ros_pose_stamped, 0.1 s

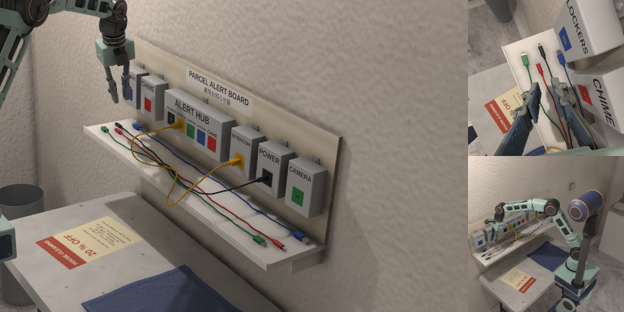R 587 300 142, 21 19 -96, 97 -13 19, 22. Base. Camera -378 -1409 835, 58 70 -41, 79 -61 7
pose: {position: {x: 0.5870, y: 0.2999, z: 0.1415}, orientation: {x: -0.739, y: -0.658, z: -0.145, w: 0.001}}
gripper: {position: 0.0216}
base: {forward: 0.0000, left: 0.0000, turn_left: 0.000}

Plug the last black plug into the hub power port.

pose: {position: {x: 0.6010, y: 0.3393, z: 0.1255}, orientation: {x: -0.708, y: -0.690, z: -0.148, w: -0.001}}
base: {forward: -0.0001, left: 0.0000, turn_left: 0.000}
